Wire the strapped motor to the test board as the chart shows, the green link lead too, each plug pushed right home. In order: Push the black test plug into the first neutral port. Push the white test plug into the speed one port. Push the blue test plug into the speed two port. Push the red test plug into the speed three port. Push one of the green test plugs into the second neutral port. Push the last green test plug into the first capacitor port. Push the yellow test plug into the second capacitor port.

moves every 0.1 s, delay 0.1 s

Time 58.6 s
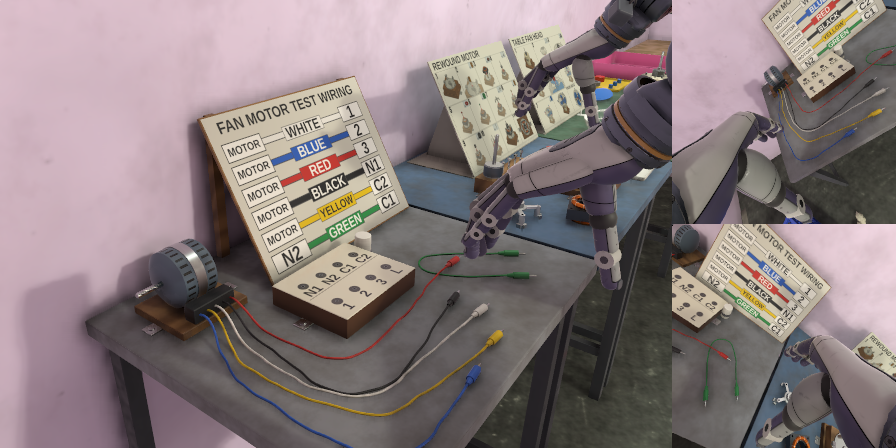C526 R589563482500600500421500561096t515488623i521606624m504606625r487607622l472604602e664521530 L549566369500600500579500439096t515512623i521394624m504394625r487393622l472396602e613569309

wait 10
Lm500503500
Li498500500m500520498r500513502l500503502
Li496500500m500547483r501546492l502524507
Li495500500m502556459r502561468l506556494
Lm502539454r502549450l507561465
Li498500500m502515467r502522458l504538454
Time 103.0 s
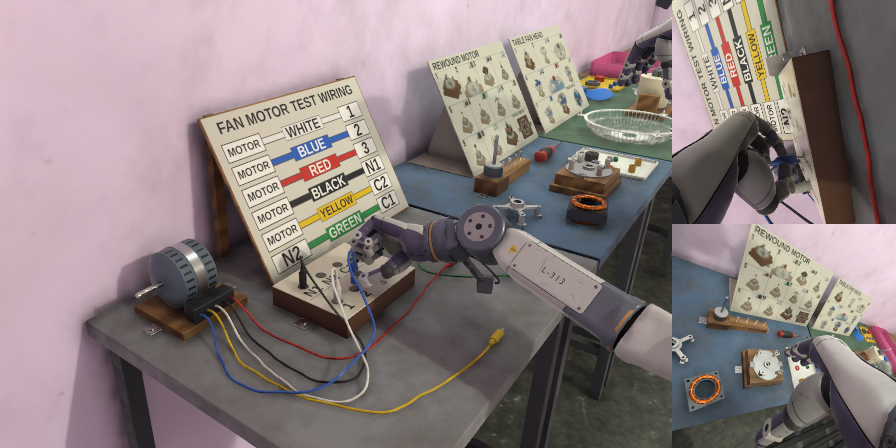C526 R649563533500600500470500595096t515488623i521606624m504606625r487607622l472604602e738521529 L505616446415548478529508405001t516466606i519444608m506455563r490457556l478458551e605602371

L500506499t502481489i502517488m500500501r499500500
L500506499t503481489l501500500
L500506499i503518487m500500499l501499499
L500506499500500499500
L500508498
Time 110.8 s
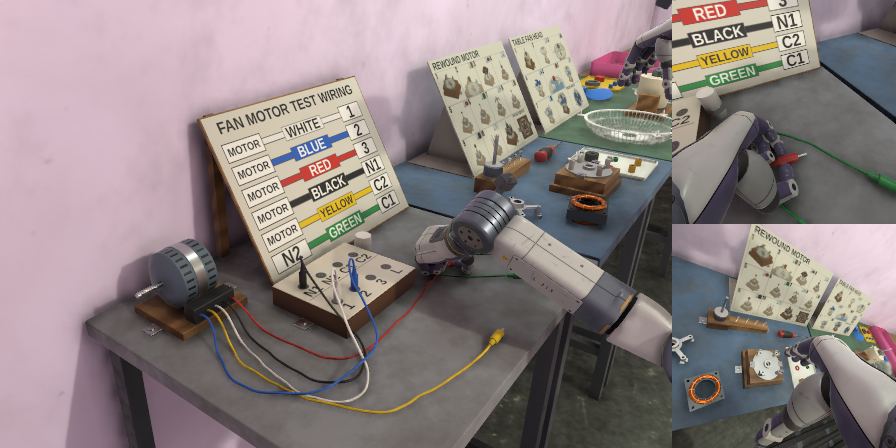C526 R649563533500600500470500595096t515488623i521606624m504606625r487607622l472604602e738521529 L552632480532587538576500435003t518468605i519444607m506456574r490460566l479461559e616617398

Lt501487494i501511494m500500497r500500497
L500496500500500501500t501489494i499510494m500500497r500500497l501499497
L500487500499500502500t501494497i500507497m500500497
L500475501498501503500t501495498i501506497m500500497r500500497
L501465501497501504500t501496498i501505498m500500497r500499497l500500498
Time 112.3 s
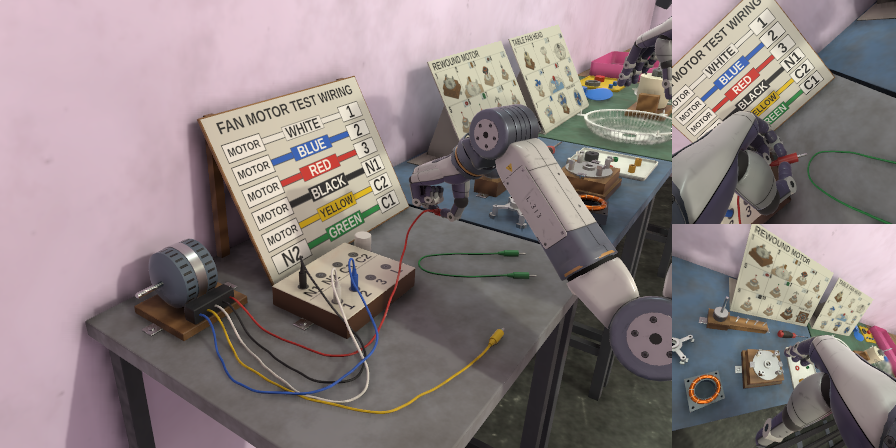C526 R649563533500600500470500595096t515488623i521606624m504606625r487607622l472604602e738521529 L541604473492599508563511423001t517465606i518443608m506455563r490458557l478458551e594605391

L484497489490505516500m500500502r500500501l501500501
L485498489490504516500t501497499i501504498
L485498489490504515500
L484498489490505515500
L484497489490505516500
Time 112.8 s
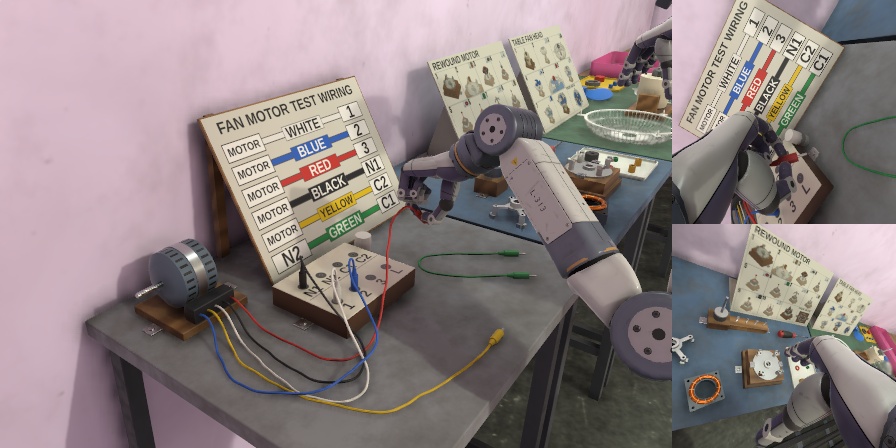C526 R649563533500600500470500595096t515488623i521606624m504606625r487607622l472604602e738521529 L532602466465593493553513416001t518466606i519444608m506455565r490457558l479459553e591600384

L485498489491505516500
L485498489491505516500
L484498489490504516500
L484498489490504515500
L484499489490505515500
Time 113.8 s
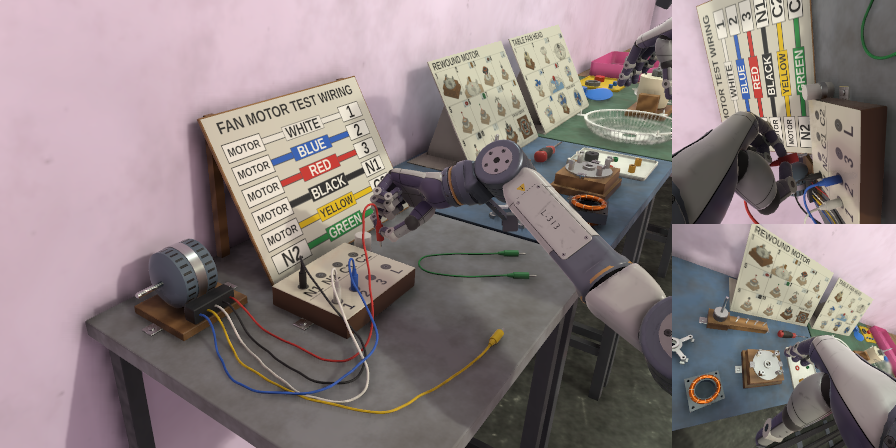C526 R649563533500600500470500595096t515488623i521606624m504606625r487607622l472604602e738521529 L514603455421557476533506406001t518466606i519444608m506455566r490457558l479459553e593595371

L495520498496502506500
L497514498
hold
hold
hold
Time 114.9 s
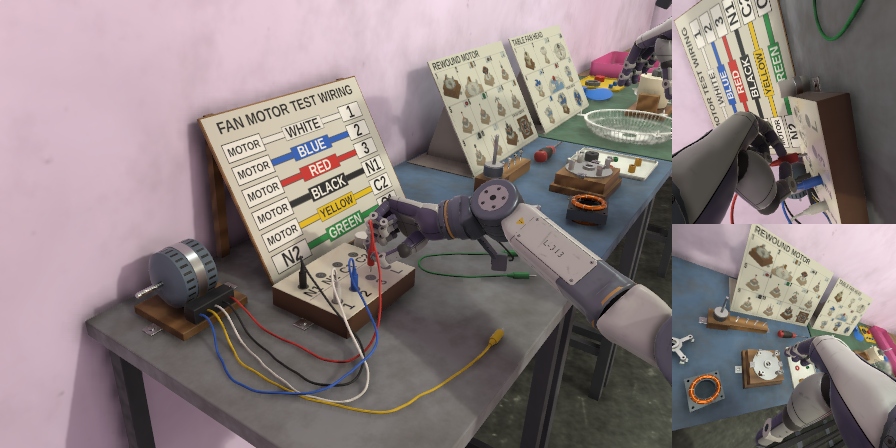C526 R649563533500600500470500595096t515488623i521606624m504606625r487607622l472604602e738521529 L512613454416548476530504405001t518466606i519444608m506455566r490457558l479459553e598599371

L500507500
L500506500
L500504500
L500503500
L500502500
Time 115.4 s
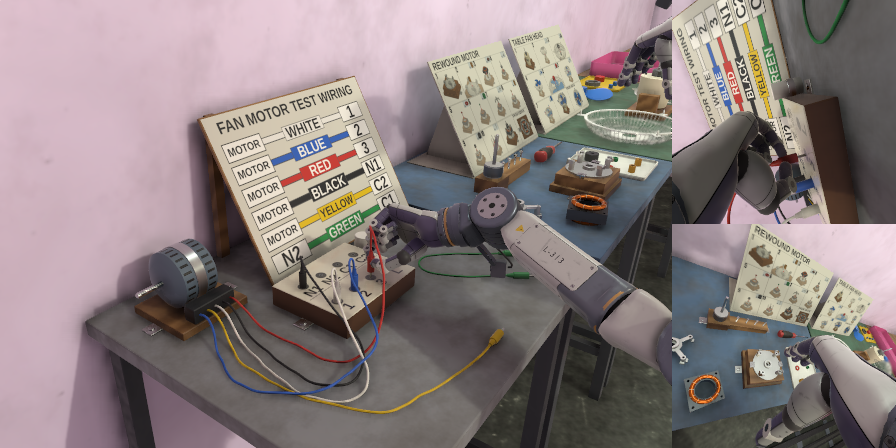C526 R649563533500600500470500595096t515488623i521606624m504606625r487607622l472604602e738521529 L512616454416548475530504405001t518466606i519444608m506455566r490457558l479459553e599600372

hold
hold
hold
L500503500t501494497i501506497l500501501
L500505500t501490495i502509495
L499506500t502486493i503513492m500500499r500500499l500500499
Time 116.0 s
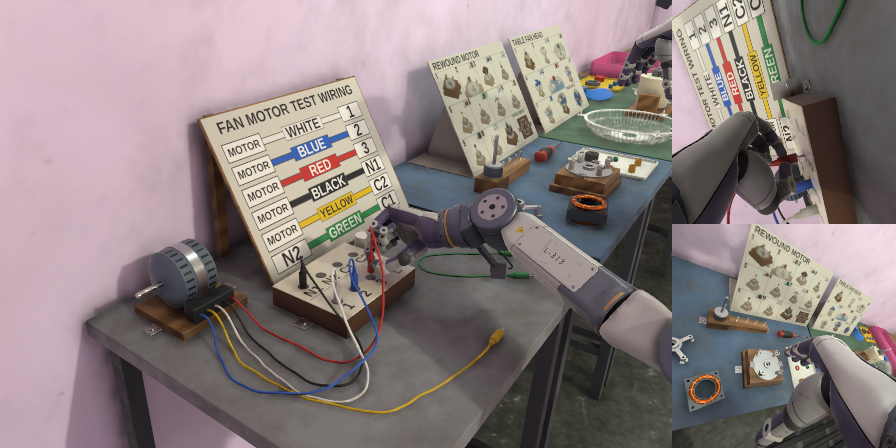C526 R649563533500600500470500595096t515488623i521606624m504606625r487607622l472604602e738521529 L512616454416548476530504405001t517465606i519444608m506455566r490457558l478459553e600600372

L499506499t502485492i502515491m500500498
L500506499t503483491i503516489r500500498
L500506499t504482490i504518488l500499499
L499507499m500500499r500499499
L500510499
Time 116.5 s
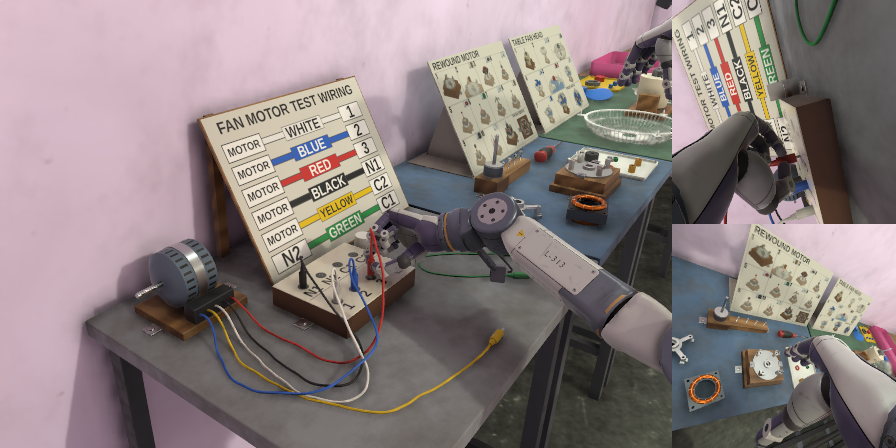C526 R649563533500600500470500595096t515488623i521606624m504606625r487607622l472604602e738521529 L512617454416548476530504405000t516465606i518444608m506455564r490457556l478458551e600601372

L500513498
L500514498
L500515498499500499500
L500515498
L500512498
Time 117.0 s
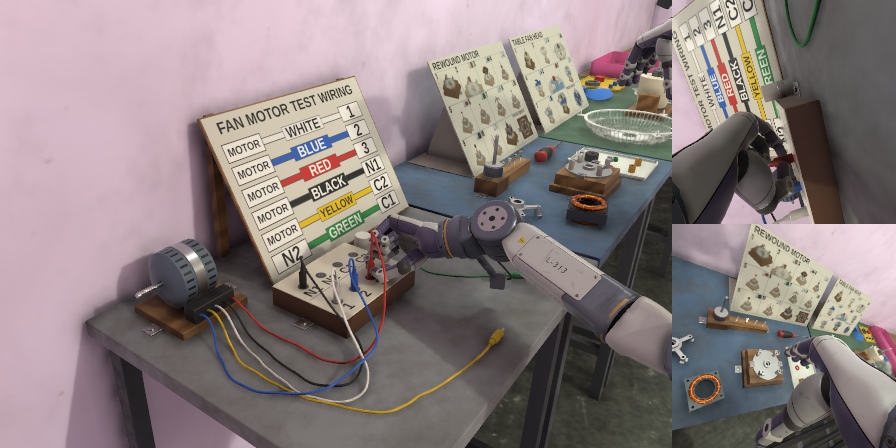C526 R650563533500600500470500595096t515488623i521606624m504606625r487607622l472604602e738521529 L512620454415547476529504404000t515464605i518443608m506455563r490457556l478458551e602602372

L500511498
L500508499
L500506499
L500505499
hold
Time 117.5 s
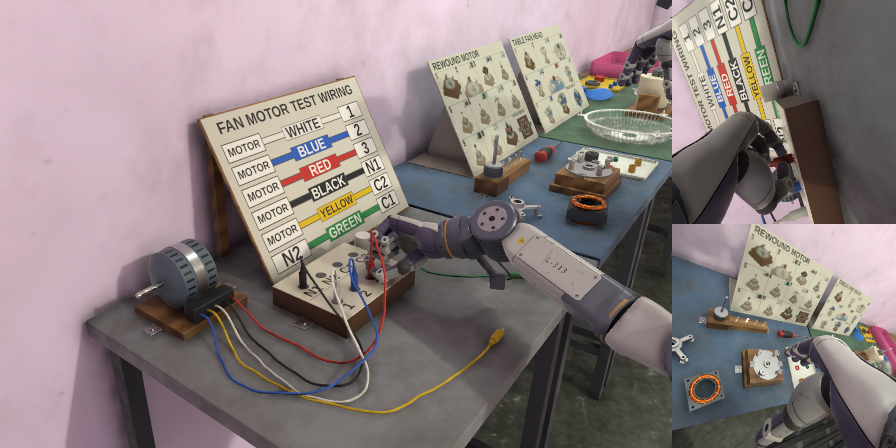C526 R650563533500600500470500595096t515488623i521606624m504606625r487607622l472604602e738521529 L512620454415547476529504404000t515464605i518443609m506455563r490457556l478458551e602602372

hold
L500503500t502491495i502510494
L500501501t499500500i500501500
L500500501500500500500t500502500i500498500
Lt500504500i499495500
Lt501507499i499489499m500501503r500501502l500501501
Lt502510501m500500506r500502505l501502505
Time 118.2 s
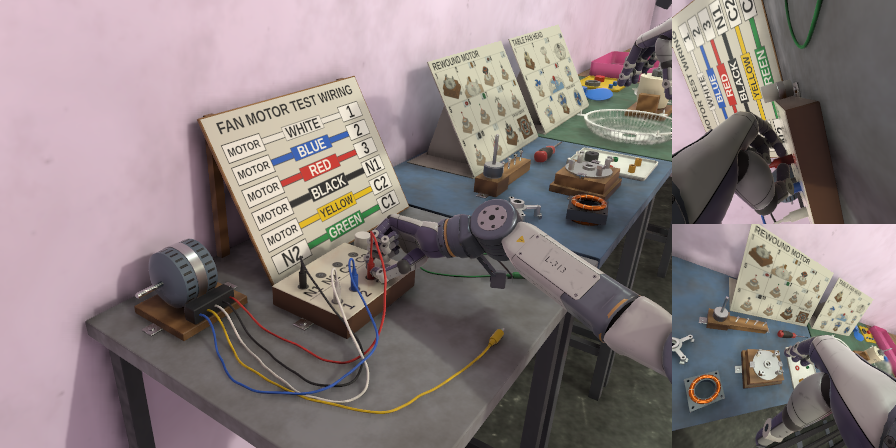C526 R649563533500600500470500595096t515488623i521606624m504606625r487607622l472604602e738521529 L512620454416548476529504405003t515466605i518441609m506455563r490457556l478458551e602602372

Lt502504501i499495499m500500506r500501504l500501503
L501498500m500500506r500503504l501502503
L507492502i500501500m500501505r500502504l501502503
L512483503500500499500m500501504
L516471505501501495500l500500502
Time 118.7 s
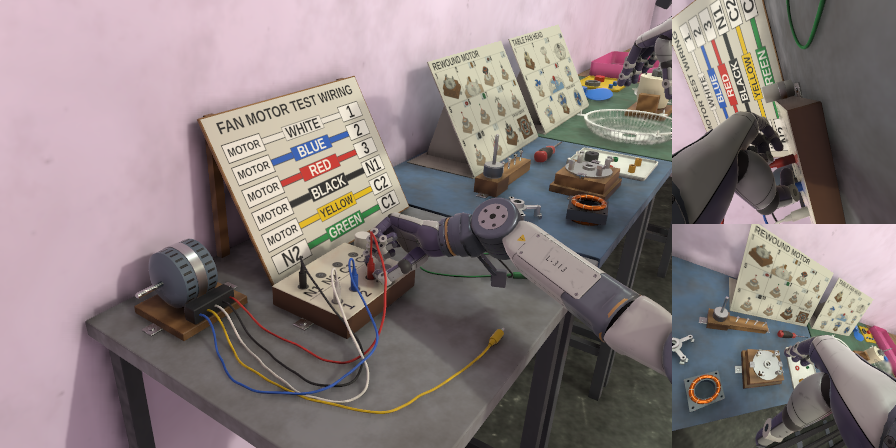C526 R649563533500600500470500595096t515488623i521606624m504606625r487607622l472604602e738521529 L513619454415548476530504405013t517473606i517433608m506456572r490460562l479461556e602601372

L517463505501501491500r500500502l500500501
L519466507502502486500m500500501l500500501
L520474509502502483500l500500501
L521484511502503481500r500499501l500499501
L521494513503503481500
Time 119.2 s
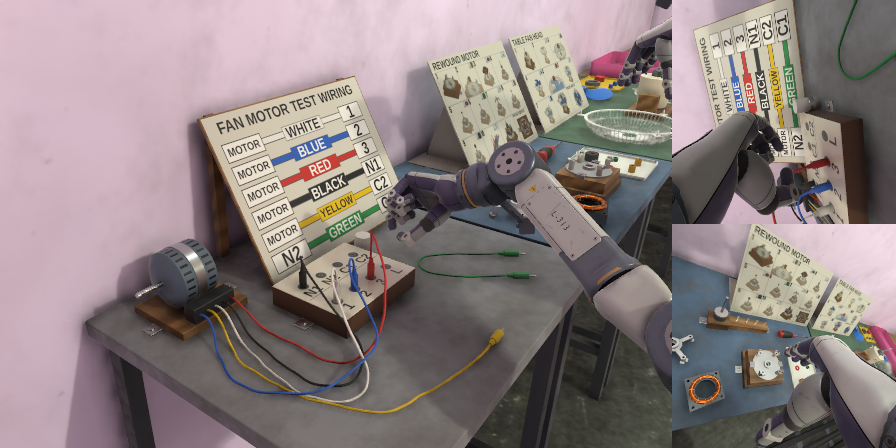C526 R649563533500600500470500595096t515488623i521606624m504606625r487607622l472604602e738521529 L523604457425563479527501404012t517472606i517433608m506457574r490460565l479462559e593594370

L520501514503503481500
L520503513503502481500
L520504513502502481500
L521504514502503480500
L520504514503503480500
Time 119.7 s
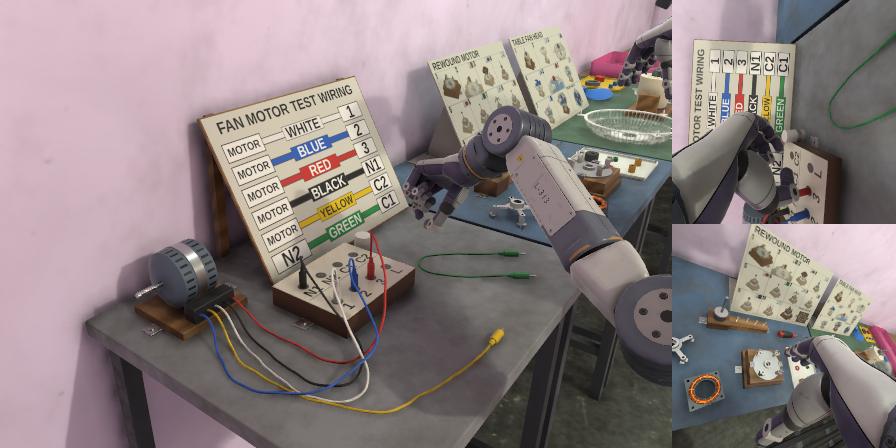C526 R649563533500600500470500595096t515488623i521606624m504606625r487607622l472604602e738521529 L536604465453587487521497402012t517472606i517433608m506457574r490460566l478461559e585591377

L520504514503503481500
L520504514503503481500
L520504514503503481500
L520505514503503481500
L520505513503502481500
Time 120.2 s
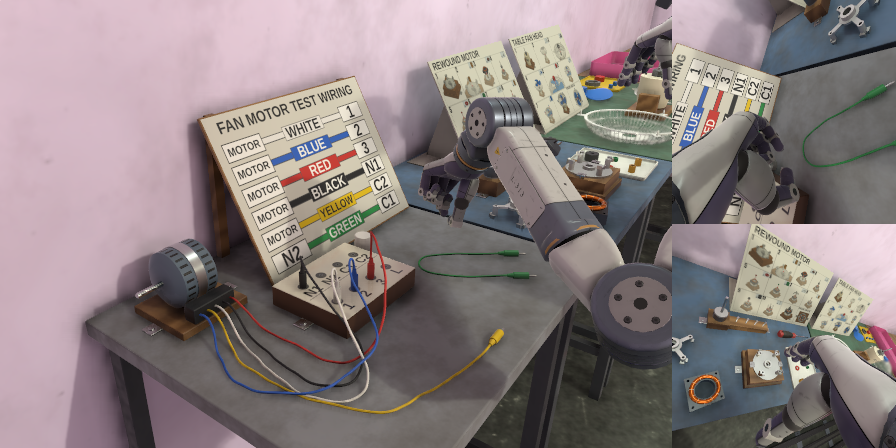C526 R649563533500600500470500595096t515488623i521606624m504606625r487607622l472604602e738521529 L548607473485599494514496401012t517472606i517433608m506457574r490460566l478461559e582592384

L520506513503502481500
L520505514503503481500
L520506514502503481500
L520507514502503481500
L520512514503503481500
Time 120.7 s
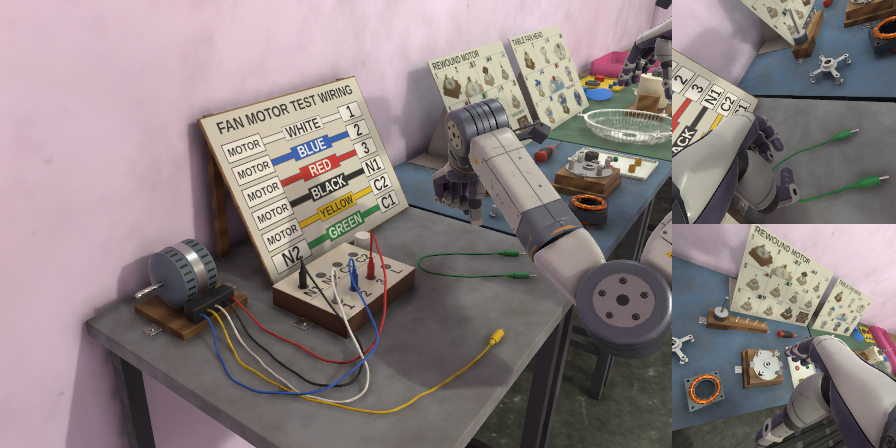C526 R649563533500600500470500595096t515488623i521606624m504606625r487607622l472604602e738521529 L559609480515599498509496400012t517472606i517433608m506457574r490460566l478461559e582595389

L519516513503502483500
L518521512503502485500
L516524510502502487500
L512522508501501490500
L508516506501501493500
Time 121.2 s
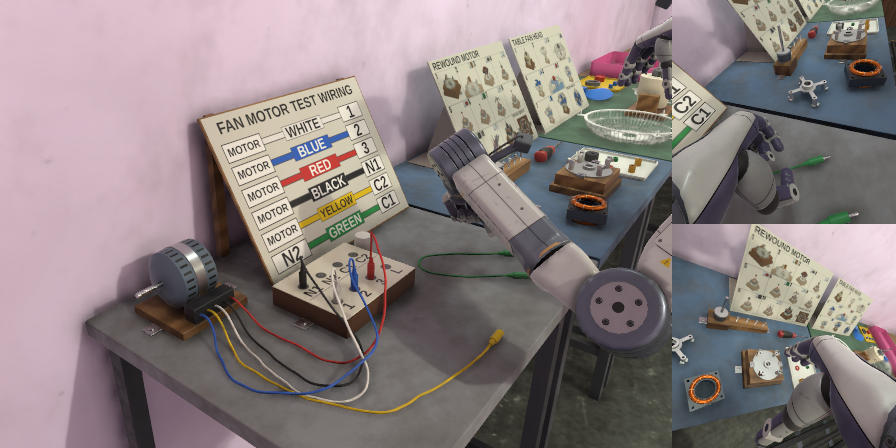C526 R649563533500600500470500595096t515488623i521606624m504606625r487607622l472604602e738521529 L570618486544590501503499400012t517472606i517433608m506457574r490460566l478461559e586601395

L504509503
hold
L500500500500500500500
L500500500
L501501500
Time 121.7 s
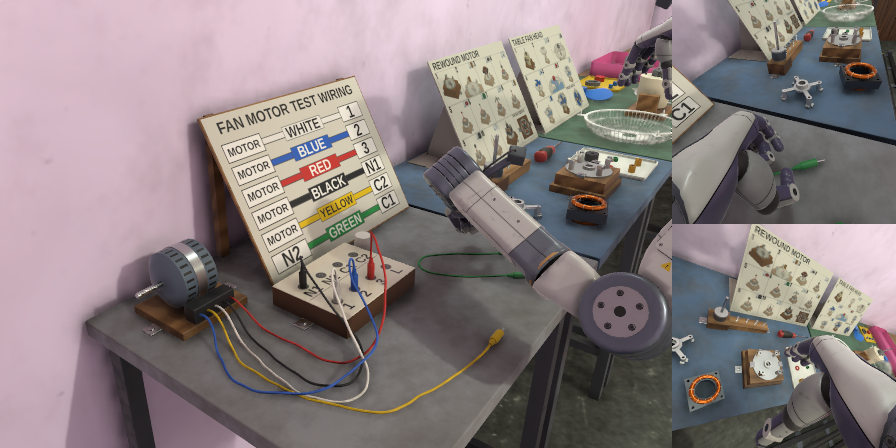C526 R649563533500600500470500595096t515488623i521606624m504606625r487607622l472604602e738521529 L572622488550587501502500400012t517472606i517433608m506457574r490460566l478461559e588603397

L506504500500501500500
L511508500500503499500
L516512500500504499500
L517514500500504500500
L513514500
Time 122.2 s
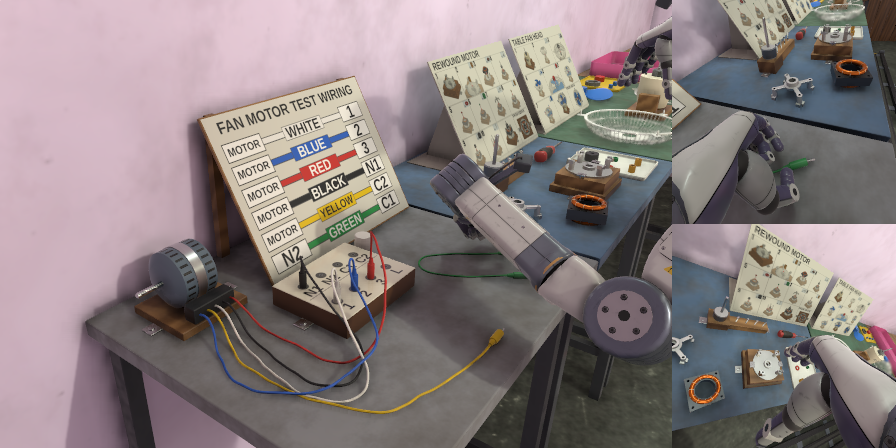C526 R649563533500600500470500595096t515488623i521606624m504606625r487607622l472604602e738521529 L577626488550586499498500400012t517472606i517433608m506457574r490460566l478461559e590604396

L508514500500502500500
L503513500
L501511500
hold
L500502499
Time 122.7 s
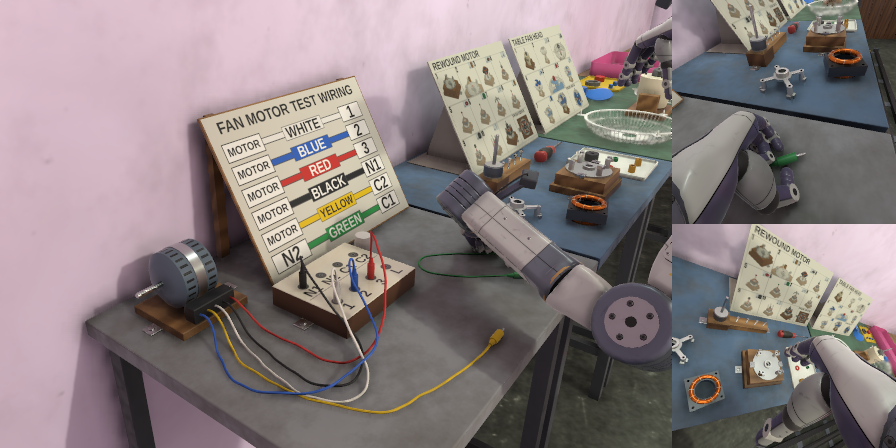C526 R649563533500600500470500595096t515488623i521606624m504606625r487607622l472604602e738521529 L580632488550586498495500400012t517473606i517434608m506457574r490460566l478461559e593606396

hold
hold
Lt501496500i501505500
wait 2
Lt500498500i500505500
hold
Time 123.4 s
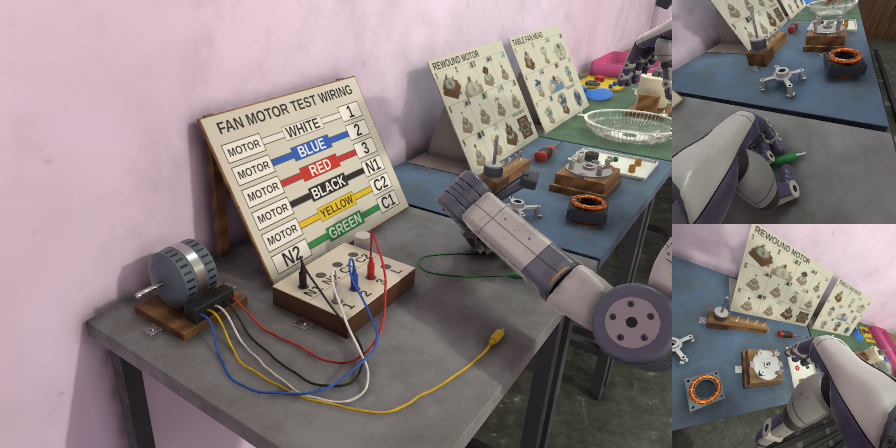C526 R649563533500600500470500595096t515488623i521606624m504606625r487607622l472604602e738521529 L580632488550587498495500400007t518469606i518438607m506457574r490460566l478461559e593606396

Lt499502501i500504501
Lt500498499i501503499
Lt501489495i502510494m500500498r500500497l501500498
Lt502481490i504517489m500500497
Li503515491m500500497r500500497l501500497
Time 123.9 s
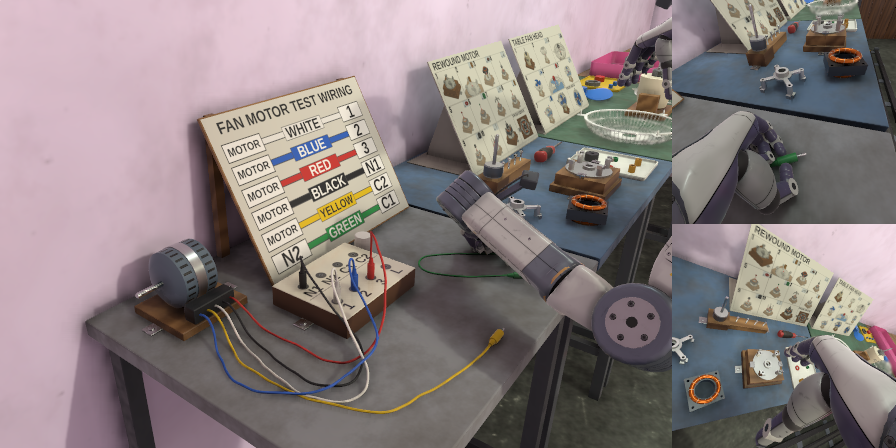C526 R649563533500600500470500595096t515488623i521606624m504606625r487607622l472604602e738521529 L580632488550587498495500400000t518466605i519444606m506457573r490460565l479461558e593606396

L500495500t501488494i502512494m500500497r500500497
L501486500499499502500t501490495i502509495m500500497r500500497l501500498
L500474501499498503500t500492496i501509495m500500497r500500497l500500498
L500465500498497504500t500496498i499505497m500500497r500500497l500500498
L497457499497496507500t500495498i500506497m500500497l500500498
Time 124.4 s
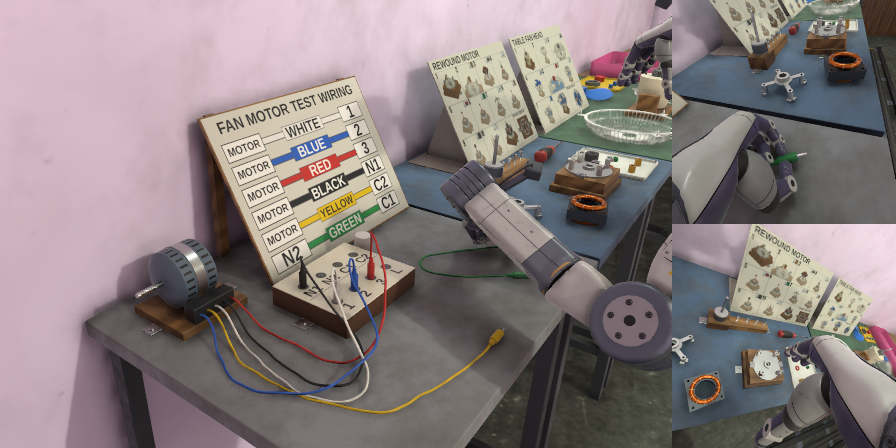C526 R649563533500600500470500595096t515488623i521606624m504606625r487607622l472604602e738521529 L581627488548588497497499400000t518465606i520444607m506457569r490460561l479461555e591605395

L492453497495495510500t500497498i500505497m500500497r500499497l500499498
L484459495494493512500t501496498i501505497m500500497l500499498
L476473492493492514500t501495497
L469485489492492515500i501506497m500499498r499499499l500499499
L466493488492492515500t500495498i501505498r499499499
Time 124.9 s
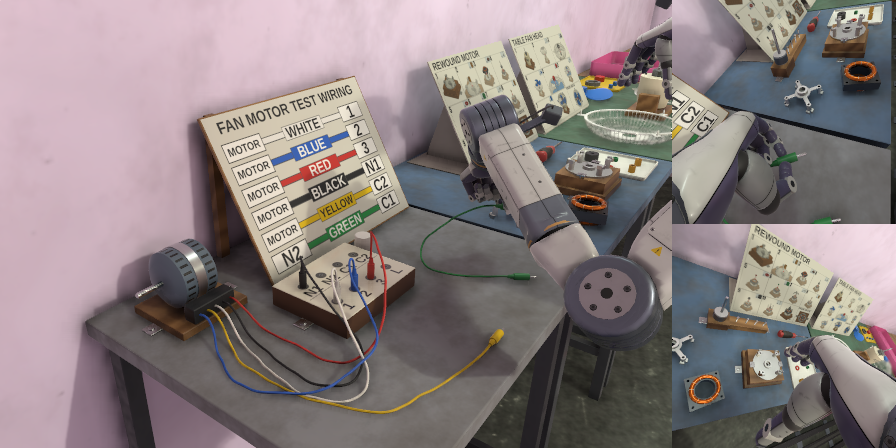C526 R649563533500600500470500595096t515488623i521606624m504606625r487607622l472604602e738521529 L574607485531595493509490401000t518465606i519444607m507457564r491459557l479460552e581595394

L465497487492491515500t500498499i500503498m500499499l500499499e489486495
L465497487493491515500m500499500r500499499
L466497488493492515500
L465497488492492516500i501503499r500499500
L465498488492492516500
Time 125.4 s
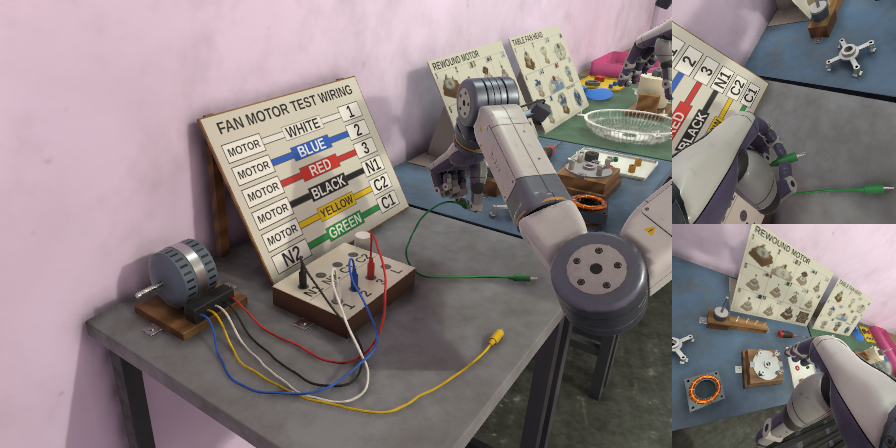C526 R649563533500600500470500595096t515488623i521606624m504606625r487607622l472604602e738521529 L553604478504598482530481406001t518465606i519443607m506455563r490458556l478458551e573585391

L464498488492491516500t500496499i501505499
L465498488492491516500i500505498
L465497488492492516500
L465498488492492516500i501505497
L465498488493492516500i501504498
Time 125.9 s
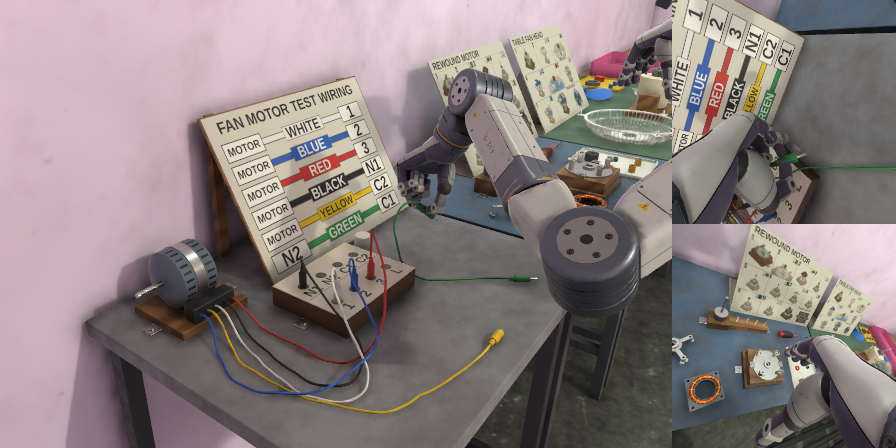C526 R649563533500600500470500595096t515488623i521606624m504606625r487607622l472604602e738521529 L535603471483593468548479415001t518466606i519444608m506455563r490457556l478458551e569579390

L465498488493491516500t500497498i500503498l500500501
L464498488492491516500m500500501r500500501
L464498488492492516500i501504498
L465499488492492516500t501496498
L465499489493492516500t501495498i501505497r500500499
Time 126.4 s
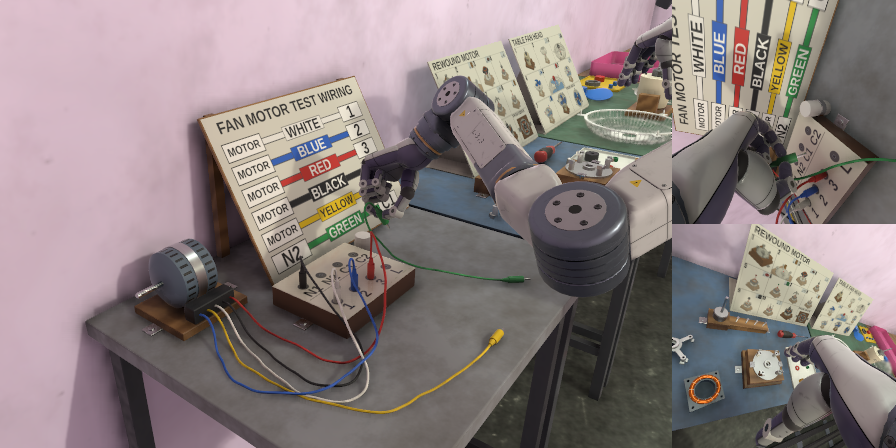C526 R649563533500600500470500595096t515488623i521606624m504606625r487607622l472604602e738521529 L515602464464580451566484426001t518465606i519444608m506455564r490457557l478458552e566572390

L464499489493492516500t501494498i501506497m500500499
L466503489492492515500t500495498i501505497l501500499
L470510489492492515500t500494498i501506497
L478517490494493514500t500494497
L486524492495494512500
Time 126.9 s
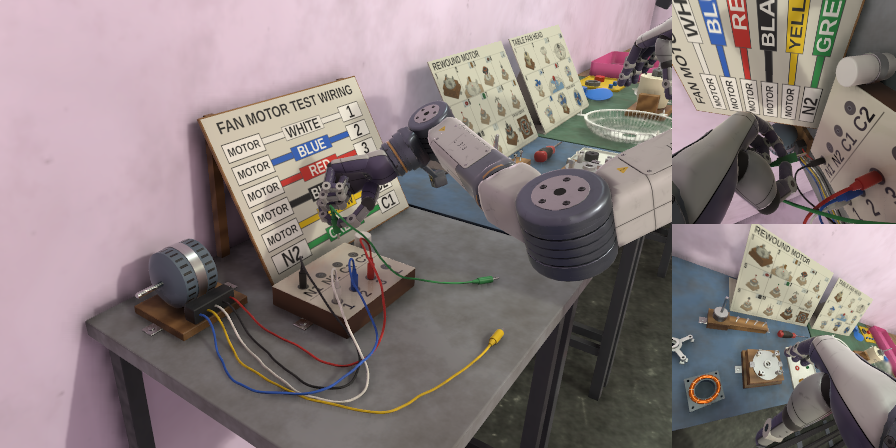C526 R649563533500600500470500595096t515488623i521606624m504606625r487607622l472604602e738521529 L496603457453559434580496440001t518465606i519444608m507455563r490457556l478458551e564572396

L492524494495495509500
L497521496496497506500t500495498
L499513498498498504500t500497499i501504498
Lt500498499i500503498m500500501r500500501l500500501
L500501500500500501500m500501502r500500502l500501502
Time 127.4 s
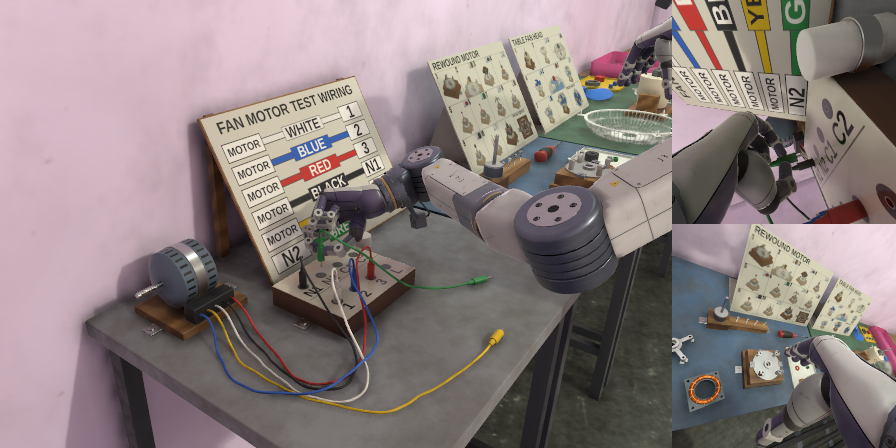C526 R649563533500600500470500595096t515488623i521606624m504606625r487607622l472604602e738521529 L492612454451548427584503446001t518465606i519444608m507455563r490457556l478458551e566578400

Lm500501503r500501502
Ll501501502
hold
hold
Li501503498
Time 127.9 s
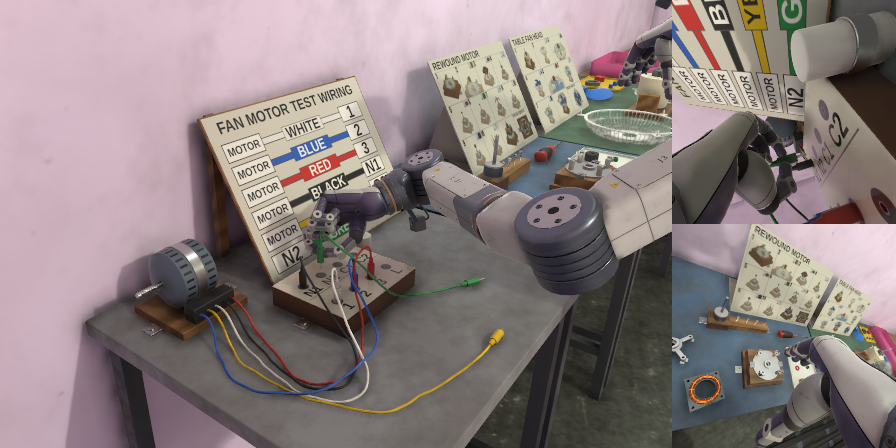C526 R649563533500600500470500595096t515488623i521606624m504606625r487607622l472604602e738521529 L492612454451548427584504446001t518466606i519444608m507456566r490458559l479460553e567578400

hold
hold
Ll500499499
Lt500497499m500500499
L500502500r500499499
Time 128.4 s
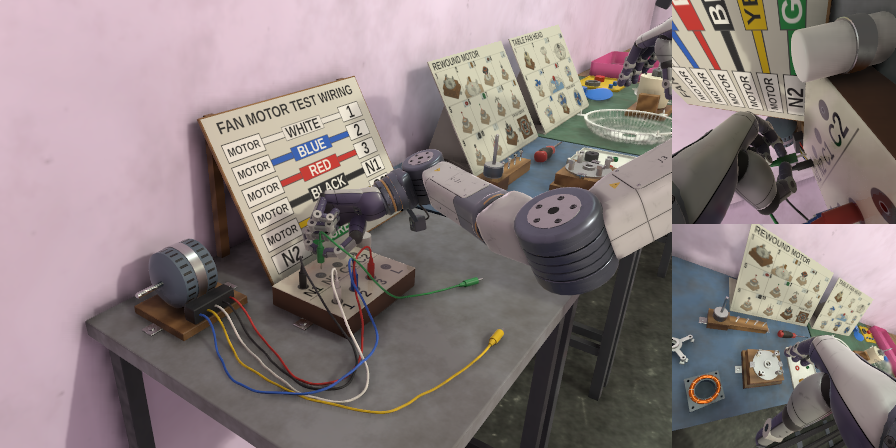C526 R649563533500600500470500595096t515488623i521606624m504606625r487607622l472604602e738521529 L492612454451548427584504446001t518466606i519444607m507456566r490458559l479459553e567578400

L500505499
L500507499
L499508499
L499507500
L500506500
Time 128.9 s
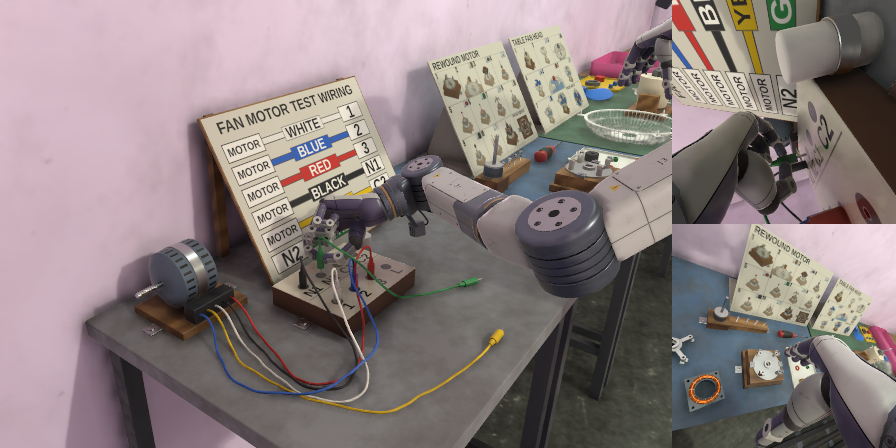C526 R649563533500600500470500595096t515488623i521606624m504606625r487607622l472604602e738521529 L492615454451548427584504446001t518466606i519444607m507456565r490458558l478459553e567579400

hold
hold
L500502500t501497499i500504499
hold
Lt502496498i501505498m500499499
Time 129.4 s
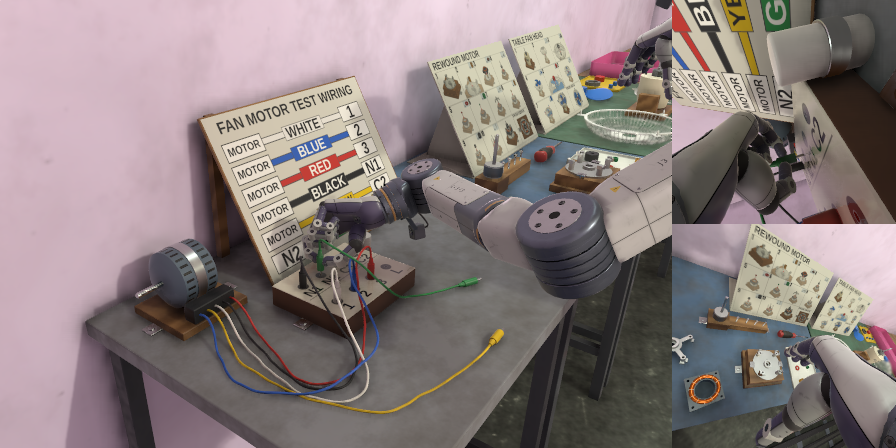C526 R649563533500600500470500595096t515488623i521606624m504606625r487607622l472604602e738521529 L492616454451548427584504446001t517466606i519444608m507456565r490458558l478459553e567580400

L500503500t502492496i502508495m500499500
L500504500t502487493i502512492
L500506500t503483491i503515490m500500499r500500499l500500499
L500507500t503482490i502517488
L501507500r499499498
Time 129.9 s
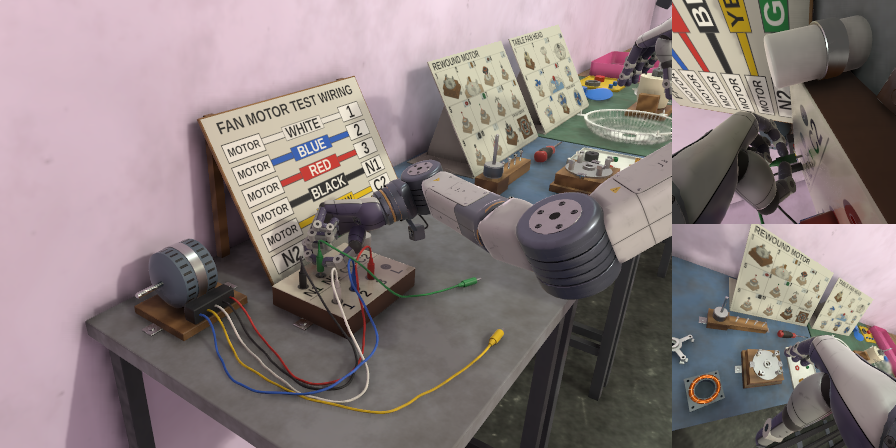C526 R649563533500600500470500595096t515488623i521606624m504606625r487607622l472604602e738521529 L492617454451548427584504446000t517465606i520444608m507455564r490458557l478459552e568580400

L500504500m500500499l500499499
L500507499
L501510499
L501512499
L501514499
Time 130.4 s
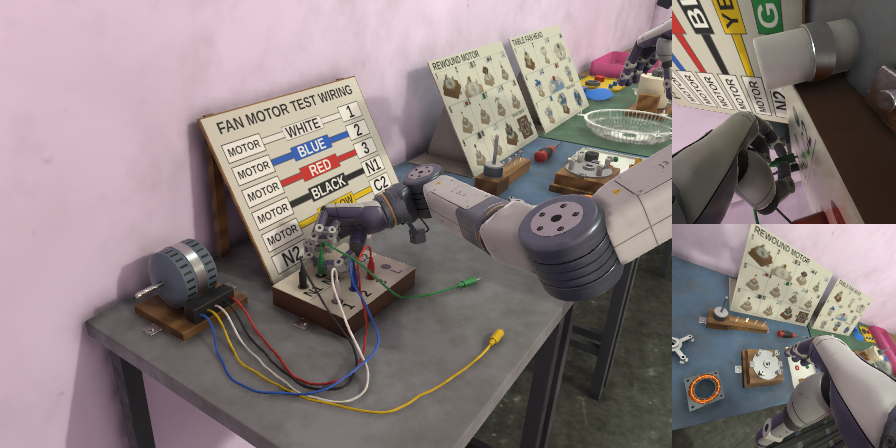C526 R650563533500600500470500595096t515488623i521606624m504606625r487607622l472604602e738521529 L493618454450548427584505446000t516464605i519444608m507455563r489457556l478458551e568581401

L501515499
L502515499
L502513499
hold
L501510499
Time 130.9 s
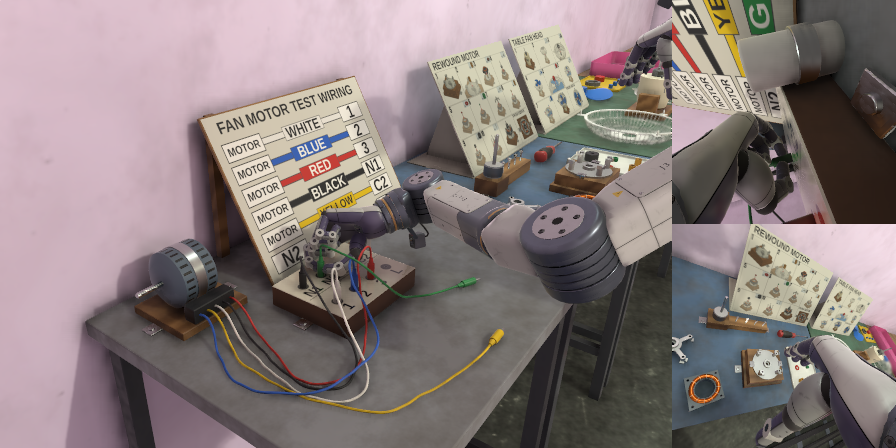C526 R650563532500600500470500595096t515488623i521606624m504606625r487607622l472604602e738521529 L493620454450548427584505446000t515464605i519443608m507455563r489457556l478458551e569582401

L501507500
L501506500
hold
hold
L501503500t503488494i502512492
L500501500t501497499i501503499
